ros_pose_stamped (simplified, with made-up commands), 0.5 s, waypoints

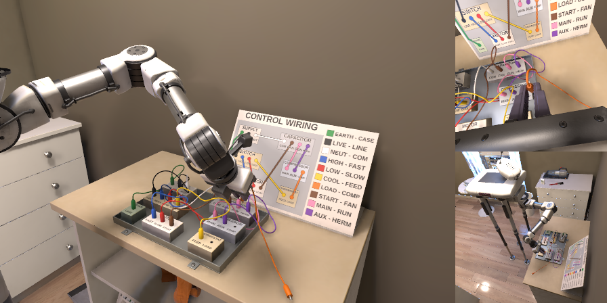R 568 -425 165, 64 0 -77, 0 -100 0, 11. Base. Camera -19 -752 560, 78 49 -39, 53 -85 1
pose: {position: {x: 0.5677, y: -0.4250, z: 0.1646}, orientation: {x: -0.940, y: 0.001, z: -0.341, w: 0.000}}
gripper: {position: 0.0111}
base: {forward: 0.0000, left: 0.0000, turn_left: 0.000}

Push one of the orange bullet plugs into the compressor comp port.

pose: {position: {x: 0.5815, y: -0.4053, z: 0.1478}, orientation: {x: -0.940, y: 0.001, z: -0.341, w: 0.000}}
gripper: {position: 0.0000}
base: {forward: -0.0001, left: 0.0001, turn_left: 0.000}
